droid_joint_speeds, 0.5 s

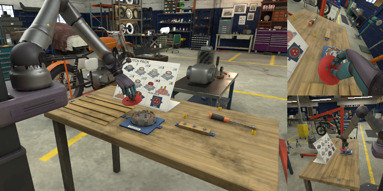R joints -34 52 -37 107 -19 32 129, 505 -91 110, 20 -4 -98, -20 -98 0, 9, tips 15 35 124, 24 59 125, 6 59 125, -10 42 56, -22 42 50. Torso joints 798. Base. Camera -245 -780 489, 73 59 -34, 63 -78 0

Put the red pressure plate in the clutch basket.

[0.53, 0.14, 0.15, -0.33, 0.13, 0.37, -0.41, 1.00, 0.000, 0.000, 0.000, 0.000, 0.000, 0.000, 0.000, 0.000, 0.000, 0.000, 0.000, 0.000, 0.000, 0.000, 0.000, 0.000, 0.000, 0.000, 0.000]
